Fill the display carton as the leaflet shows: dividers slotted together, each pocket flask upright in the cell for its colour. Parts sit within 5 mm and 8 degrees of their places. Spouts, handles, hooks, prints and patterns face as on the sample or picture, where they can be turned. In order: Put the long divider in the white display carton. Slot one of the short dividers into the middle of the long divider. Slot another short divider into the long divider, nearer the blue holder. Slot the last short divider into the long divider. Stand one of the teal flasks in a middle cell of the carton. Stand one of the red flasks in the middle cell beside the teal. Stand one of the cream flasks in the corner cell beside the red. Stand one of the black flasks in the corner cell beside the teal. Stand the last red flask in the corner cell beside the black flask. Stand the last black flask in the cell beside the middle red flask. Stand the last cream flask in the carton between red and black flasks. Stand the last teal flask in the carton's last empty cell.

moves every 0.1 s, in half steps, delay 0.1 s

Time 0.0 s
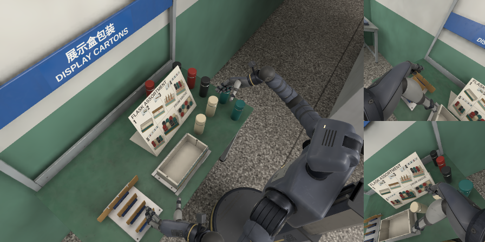C557 R565732437436551443456537582096t515488623i521606624m504606625r487607622l472604602e667753443 L493722299472550582595502531096t515512623i521394624m504394625r487393622l472396602e549771235

hold
R500498500 L500498500
R500490500e500490500 L500490500e500490500
R500480500e500480500 L500480500e500480500
R500472500e500472500 L500472500e503472501
R502464499e500464500 L502464499e503464501
R500456500e500456500 L502456499e498456501
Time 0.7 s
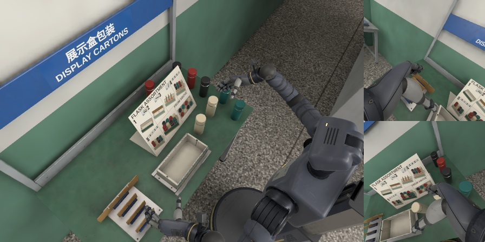C557 R565728437436551443456537582096t515488623i521606624m504606625r487607622l472604602e667750443 L493718299472550582595502531096t515512623i521394624m504394625r487393622l472396602e549768235

R500448500e497452502 L500448500e492450498
R500448500e495452503 L500446500e489448497
R500454500e498456501 L500454500e495454499
R500462500e502460499 L500462500e503462501
R502462499e502460499 L500462500e504462500
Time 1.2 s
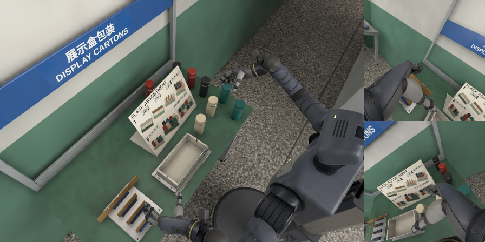C557 R565715437436551443456537582096t515488623i521606624m504606625r487607622l472604602e666737443 L493705299472550582595502531096t515512623i521394624m504394625r487393622l472396602e547755235

R502458499e500460500 L500460500e502460499
R500460500e500460500 L500460500e500460500
R500458500e500460500 L500458500e498460501
R500460500e500460500 L500460500e501460502
R500458500e500458500 L500458500e500458500
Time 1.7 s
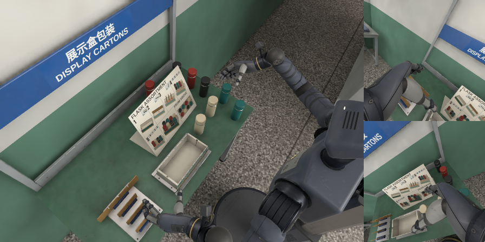C557 R565704437436551443456537582096t515488623i521606624m504606625r487607622l472604602e666726443 L493695299472550582595502531096t515512623i521394624m504394625r487393622l472396602e547744235

R500460500e500460500 L502460499e500460500
R500460500e500462500 L502460499e500462500
R500462500e502462499 L500462500e503462501
R500460500e502460499 L500460500e503460501
R500458500e502458499 L501458502e500458500
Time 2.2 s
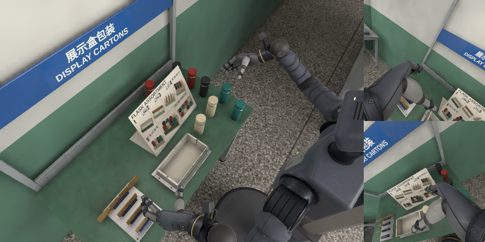C557 R565693437436551443456537582096t515488623i521606624m504606625r487607622l472604602e666715443 L493684299472550582595502531096t515512623i521394624m504394625r487393622l472396602e548733235

R502458499e500458500 L501458502e500458500
R500460500e502458499 L500458500e500460500
R500458500e500458500 L500458500e500458500
R500458500e500458500 L500458500e500458500
R500458500e500458500 L500458500e500458500
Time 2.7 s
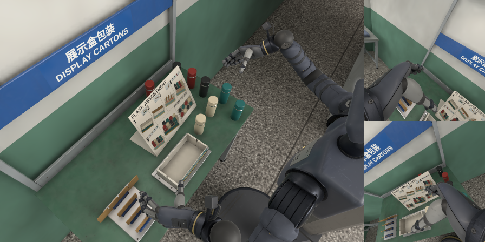C557 R565682437436551443456537582096t515488623i521606624m504606625r487607622l472604602e666704443 L493672299472550582595502531096t515512623i521394624m504394625r487393622l472396602e548721235

R500458500e500458500 L500458500e500458500
R501458502e500458500 L500458500e500458500
R500462500e502462499 L500462500e505464501
R502472499e505466497 L500472500e511470503
R502480499e505476497 L502482499e510480501
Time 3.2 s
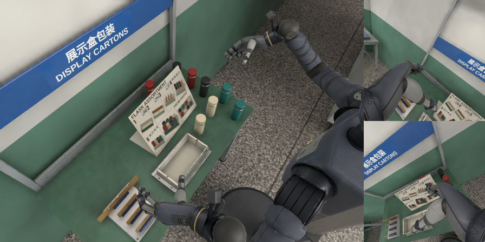C557 R565671437436551443456537582096t515488623i521606624m504606625r487607622l472604602e666693443 L493661299472550582595502531096t515512623i521394624m504394625r487393622l472396602e548710235

L502490499e503490501
L500496500
hold
R498498501
hold
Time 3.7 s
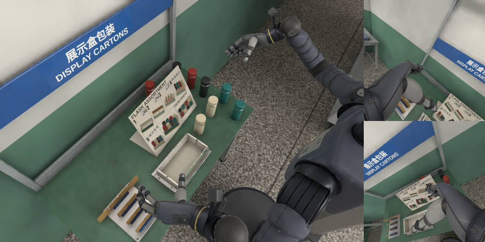C557 R565669437436551443456537582096t515488623i521606624m504606625r487607622l472604602e667690443 L493659299472550582595502531096t515512623i521394624m504394625r487393622l472396602e549708235

hold
B505500505
B517500516
B532501530
L488504507 B545502541
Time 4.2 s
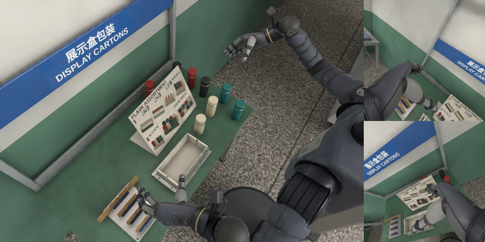C557 R562668437437551442455537581096t515488623i521606624m504606625r487607622l472604602e662690445 L493658297471549582595502533096t515512623i521394624m504394625r487393622l472396602e548708236

R482508508 L484506509 B554502549
B559503551
B558503552
L504498494 B552502547
B541502537
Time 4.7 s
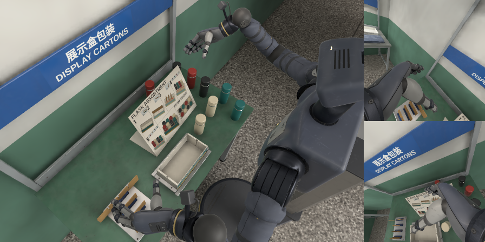C557 R517669441449551431441537572096t515488623i521606624m504606625r487607622l472604602e617690466 L475659291457550575587502549096t515512623i521394624m504394625r487393622l472396602e543708239

B528501526
B514500512
R512494499 L510496499
hold
hold
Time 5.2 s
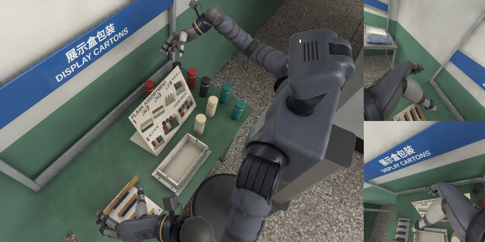C557 R498669439454551427435537567096t515488623i521606624m504606625r487607622l472604602e595690473 L467659287451550571583501556096t515512623i521394624m504394625r487393622l472396602e540708241

R500500500
hold
hold
hold
hold
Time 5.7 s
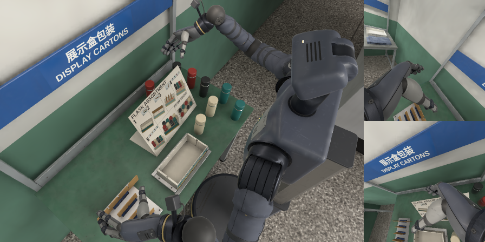C557 R499669439454551427435537567096t515488623i521606624m504606625r487607622l472604602e596690473 L468659287451550571583502556096t515512623i521394624m504394625r487393622l472396602e540708241

hold
E499501
E486513
E460536
E433562
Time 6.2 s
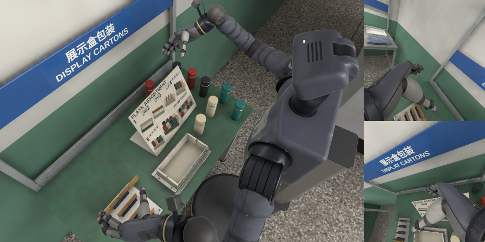C557 R499668439454551427435537567096t515488623i521606624m504606625r487607622l472604602e596690473 L469659286451550571583502556096t515512623i521394624m504394625r487393622l472396602e540708241

E418575
E425568
E451545
hold
hold
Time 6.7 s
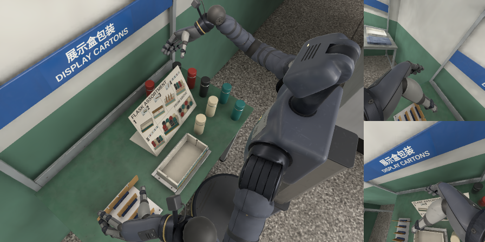C557 R499668439454551427435537567096t515488623i521606624m504606625r487607622l472604602e595690473 L469659286451550571583502556096t515512623i521394624m504394625r487393622l472396602e540708241

hold
hold
hold
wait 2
Lr500503501
Li501500500m501500500r500525500l501510505
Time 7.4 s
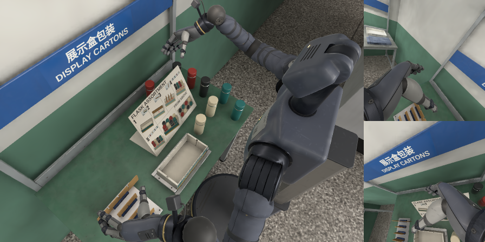C557 R499668439454551427435537567096t515488623i521606624m504606625r487607622l472604602e595690473 L469659286451550571583502556096t515512623i521394624m504394625r487393622l472396602e540708241

Li502500500m502500500r501555484l504540505
Li502500500r502558458l507562483
Lr502536446l506551456
Lr501512463l503523457
Ll500501477
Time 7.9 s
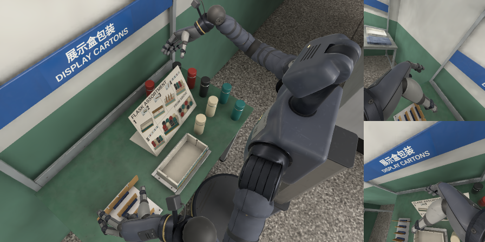C557 R499668439454551427435537567096t515488623i521606624m504606625r487607622l472604602e595690473 L469659286451550571583502556096t515512623i523394624m506394625r489460574l479462575e540708241

Lr500500497l500499494
L498504501t500495501i500508501m500505500l500499496
L491514505497504500500t500488501i500515501m500512500
L481530508493510501500t500488501i501514500m500512500
L465552514488516501500t500487500i501511500m500512500
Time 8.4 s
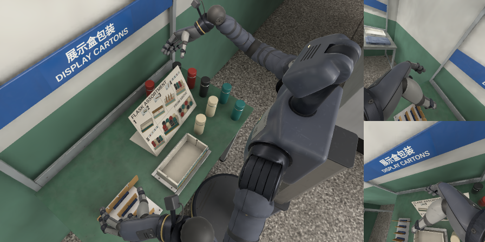C557 R499668439454551427435537567096t515488623i521606624m504606625r487607622l472604602e595690473 L467661287452551572584503554084t515504624i523407626m506402625r490460567l478461560e540708241

L456568519482522504500t500488500i500512500m500512500
L456574522480528503500t500487500i500513500m500512500
L458574520478530502500t500488500i500512500m500512500
L462574520477528503500t500489500i500512500m500512500
L466574521477528503500t500490500i500512500m500512500
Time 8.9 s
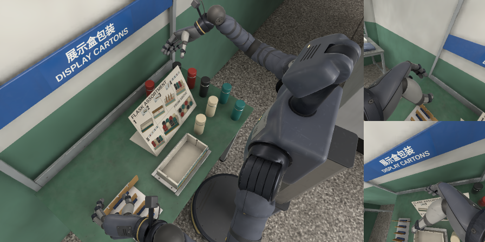C557 R499668439454551427435537567096t515488623i521606624m504606625r487607622l472604602e595690473 L457680292468563571594512532047t515485624i524425625m506421625r490460567l478461560e545713243

L467574523478530504500t500491500i500511500m500512500
L467576523478530504500t500490500i500505500m500511500
L470578523478530502500t500491500i500503500m500505500
L473582524478528502500t500496500m500504500
L474586525477528503500t500500499m500501500
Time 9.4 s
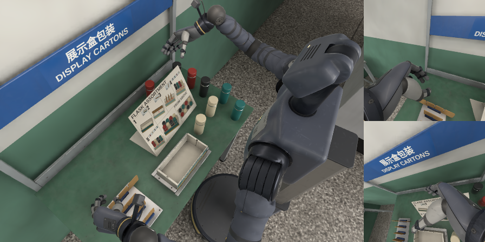C557 R499668439454551427435537567096t515488623i521606624m504606625r487607622l472604602e595690473 L449701298486576563598518501019t515471625i524437626m506436626r490460567l478461560e544711242

L475590527477530503500t500494498i499504499m500505498r500500499l501500499
L477594528480530503500t500499500i500501500m501501500
L477600528480528503500t500494499i499503499m500503499
L478602530480526503500t501489497i499505498m500505498r500500497l500500497
L479600532480524503500t500501500i500499500m500498500r501500500l500500501
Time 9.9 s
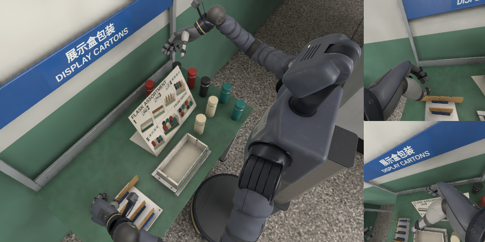C557 R499668439454551427435537567096t515488623i521606624m504606625r487607622l472604602e595690473 L442727305499587549594517471011t515466623i523441625m506440625r490460566l479461559e537709243

L481602530482522504500t500505502r500500501l500500501
L482602529484522502500m500496502
L485602530486520501500
L485600530487518503500
L487598528487514503500
